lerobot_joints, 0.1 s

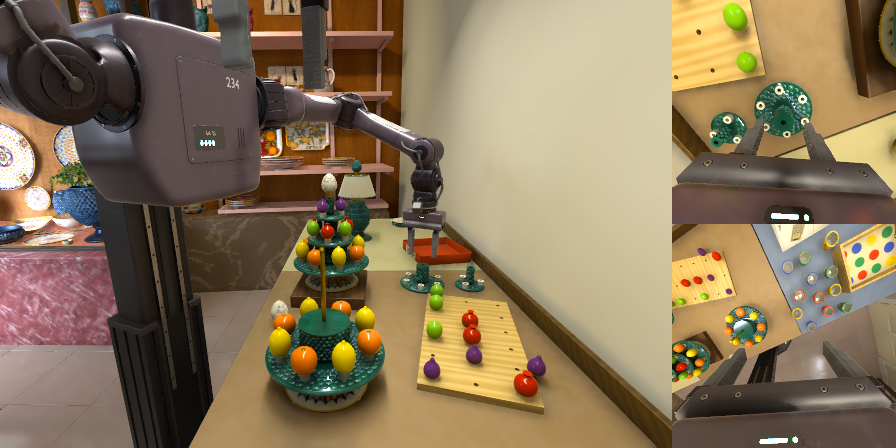R joints -13 146 44 113 -79 56 148, 394 -203 1352, 0 0 -100, 0 -100 0, 110. L joints 98 77 -123 92 -65 2 6, 416 468 967, 0 -1 -100, -99 15 0, 56. Torso joints 869. Base. Camera 562 -474 1290, -39 89 -25, 92 40 -2
{"right_j1.pos": -12.8, "right_j2.pos": 146.1, "right_j3.pos": 44.4, "right_j4.pos": 112.7, "right_j5.pos": -78.8, "right_j6.pos": 56.4, "right_j7.pos": 148.4, "right_grip.pos": 100, "left_j1.pos": 98.4, "left_j2.pos": 76.6, "left_j3.pos": -122.8, "left_j4.pos": 92.1, "left_j5.pos": -65.2, "left_j6.pos": 1.5, "left_j7.pos": 6.4, "left_grip.pos": 51, "t1.pos": 869.1, "forward.pos": 0.0, "left.pos": 0.0, "turn_left.pos": 0.0}

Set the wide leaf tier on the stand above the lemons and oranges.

{"right_j1.pos": -12.7, "right_j2.pos": 146.0, "right_j3.pos": 44.3, "right_j4.pos": 112.7, "right_j5.pos": -78.8, "right_j6.pos": 56.4, "right_j7.pos": 148.3, "right_grip.pos": 100, "left_j1.pos": 98.2, "left_j2.pos": 77.0, "left_j3.pos": -122.7, "left_j4.pos": 90.9, "left_j5.pos": -64.8, "left_j6.pos": 1.5, "left_j7.pos": 4.9, "left_grip.pos": 51, "t1.pos": 869.1, "forward.pos": 0.0, "left.pos": -0.1, "turn_left.pos": 0.0}
